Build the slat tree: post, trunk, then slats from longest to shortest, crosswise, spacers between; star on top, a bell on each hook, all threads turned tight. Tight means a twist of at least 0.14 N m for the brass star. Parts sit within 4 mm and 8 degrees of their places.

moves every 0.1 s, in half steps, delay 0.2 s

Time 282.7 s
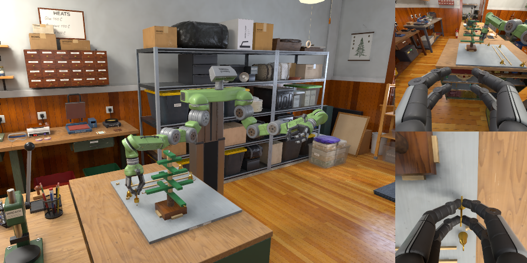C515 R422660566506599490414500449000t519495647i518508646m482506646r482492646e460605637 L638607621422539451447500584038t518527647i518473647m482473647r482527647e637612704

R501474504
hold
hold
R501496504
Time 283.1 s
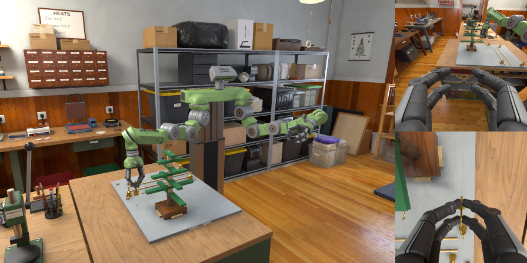C515 R422653566506599490414500449000t519495647i518508646m482506646r482492646e460601637 L638607621422539451446500584038t518527647i518473647m482473647r482527647e637612704

R501490504 L501492504
R501480504 L501482504
R501476504 L499478504
hold
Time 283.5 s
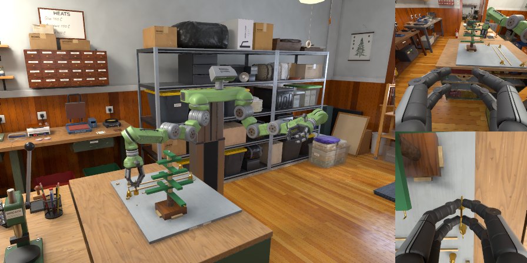C515 R422652566506599490414500449000t519495647i518508646m482506646r482492646e460600637 L638606621422539451447500584038t518527647i518473647m482473647r482527647e637612704

hold
L501500504
R501498504
hold
hold
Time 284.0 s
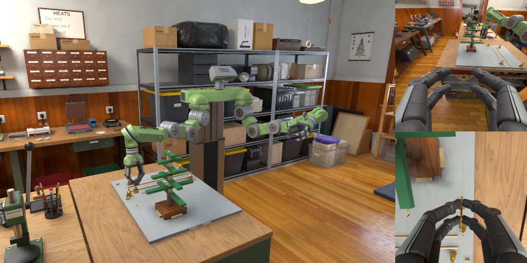C515 R422650566506599490414500449000t518495647i518508646m482506646r482492646e460598637 L638604621422539451446500584038t518527647i518473647m482473647r482527647e637610703

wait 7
R501494504 L501496504
R501488504e501490497 L501488504e501490497
R501476504e501478497 L499478504e501478497
R501464504e501466497 L499466504e499466498
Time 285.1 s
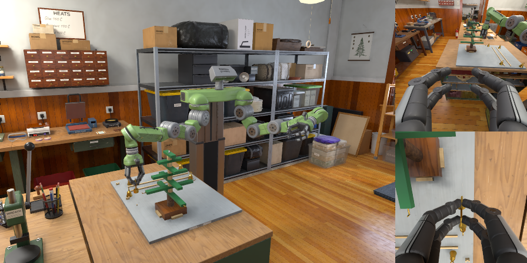C515 R422650566506599490414500449000t519495647i518508646m482506646r482492646e460598637 L638604621422539451446500584038t518527647i518473647m482473647r482527647e637610703

R502454506e501458497 L499456504e501458497
R502446506e501450497 L502448506e503450497
R501446504e501450497 L502448506e501450497
R501448504e499452496 L501452504e501452497
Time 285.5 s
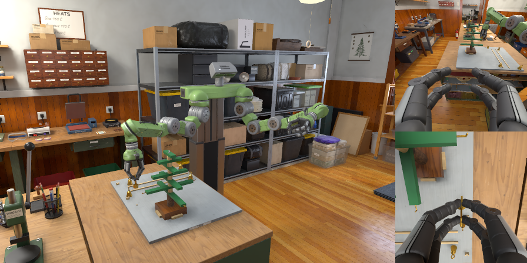C515 R422640566506599490414500449000t518495647i518508646m482506646r482492646e460589637 L638594621422539451447500585038t518527647i518473647m482473647r482527647e637600703

R501454504e501456497 L501456502e501456497
R501454504e501456497 L499454503e501456497
R501456504e501458497 L499454504e501458497
R501456504e501460497 L502458506e501460497
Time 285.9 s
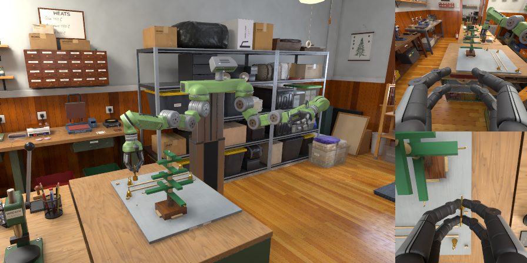C515 R422630566506599490414500449000t518495647i518508646m482506646r482492646e460579637 L638584621422539451446500584038t518527647i518473647m482473647r482527647e637591703

R502458506e501462497 L502462506e501462497
R502460506e501462497 L501464504e501462497
R501462504e501462497 L501464504e499462498
R501460504e501462496 L499462504e501462497
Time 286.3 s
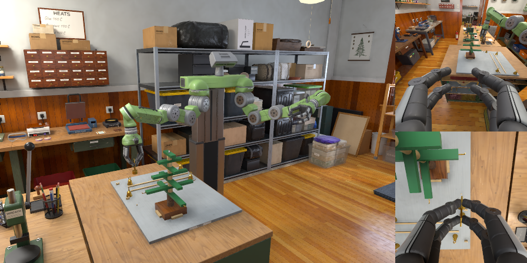C515 R422623566506599490414500449000t519495647i518508646m482506646r482492646e460573637 L638577621422539451447500584038t518527647i518473647m482473647r482527647e637584703

R501460504e501464497 L499462504e501464497
R501464504e501466497 L499464504e501466497
R501464504e501466497 L501466504e501466497
R502464506e501466497 L502466506e501466497
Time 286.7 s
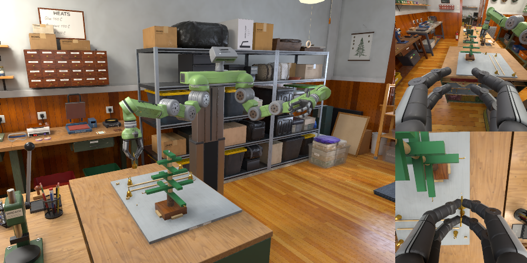C515 R422614566506599490414500449000t519495647i518508646m482506646r482492646e460563637 L638568621422539451447500584038t518527647i518473647m482473647r482527647e637575703

R502464506e501466497 L502466506e501466497
R502466506e501468497 L501468504e501466497
R501466504e501468496 L499468504e499466498
R501472504e501472497 L499474504e500472500
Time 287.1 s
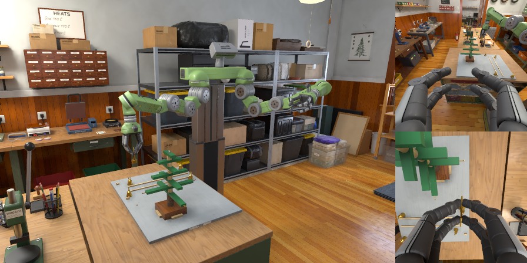C515 R422607566506599490414500449000t519495647i518508646m482506646r482492646e460556637 L638562621422539451446500584038t518527647i518473647m482473647r482527647e637568703

R501482504e501482497 L501486504e500482500
Le501494497
Re501498497 Le501498497
hold
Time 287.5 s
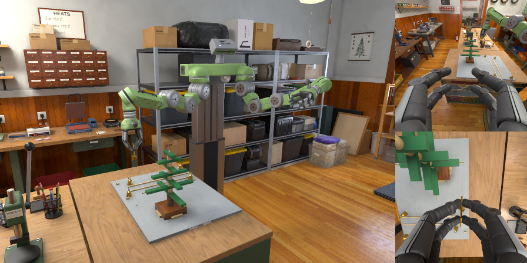C515 R422604566506599490414500449000t519495647i518508646m482506646r482492646e460552637 L638558621422539451446500584038t518527647i518473647m482473647r482527647e637564703

R501496504
Ri500478488m500480490 L500498506
R504494505500492500500
R510490503502478499500e501504489 Le501496497
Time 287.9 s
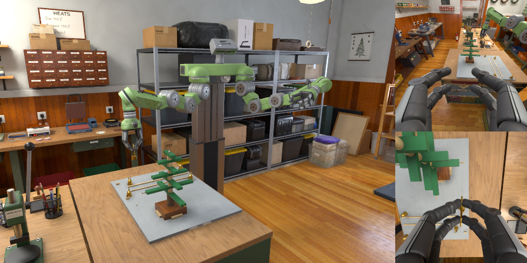C515 R422604566506599490414500449000t519495647i518508646m482506646r482492646e460552637 L638558621422539451447500584038t518527647i518473647m482473647r482527647e637564703

R519486500504460499500
R525484498504446501500
R528482497504438501500
R528482497505434503500e510492473 Le501496497
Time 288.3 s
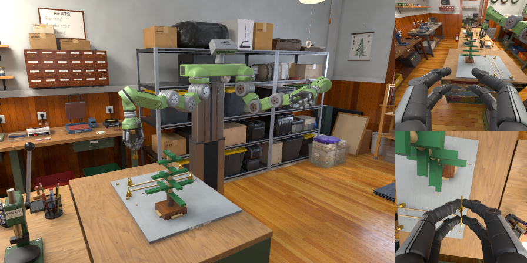C515 R425602565509599494431502428000t518495647i518508646m482506646r482493646e460551634 L637558621422539451446500584038t518527647i518473647m482473647r482527647e637564704

R528480497505432503500
R529482499505434503500
R531480498505434503500
R530480500506434504500
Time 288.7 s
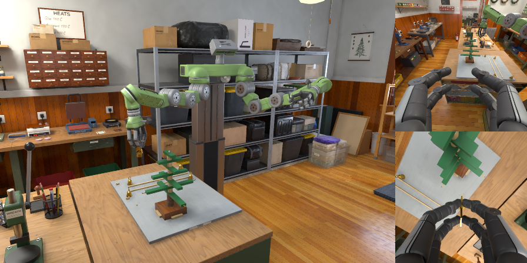C515 R431599564508600503473505404000t518495647i518508646m482506647r482493646e463548629 L638558621422539451446500584038t518527647i518473647m482473647r482527647e637563704

R532480500504434505500
R532482500504434505500
R532484500504432505500
R532482500502434506500
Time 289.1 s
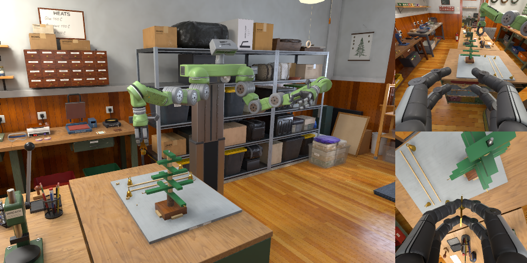C515 R436596562502600509522508403000t518495647i518508646m482506647r482493646e468546626 L638558621422539451446500584038t518527647i518473647m482473647r482527647e637563704

R530484502502434506500e531514498 Le501496497
R530482500500434506500
R530482500500434506500e532504506
R532482502500434506500
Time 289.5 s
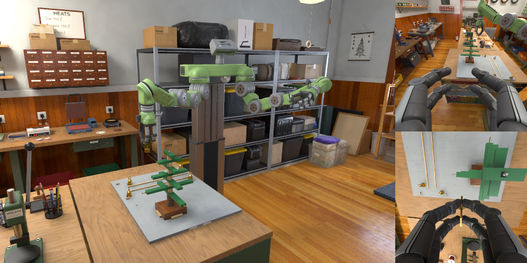C515 R442593561494599509561511422000t519495647i518508646m482506647r482493646e472549626 L638558621422539451447500584038t518527647i518473647m482473647r482527647e637563704

R530482502500432506500e529510509
R530484500497432505500
R529482499497434505500e523512513 Le504506494
R529484499497434505500
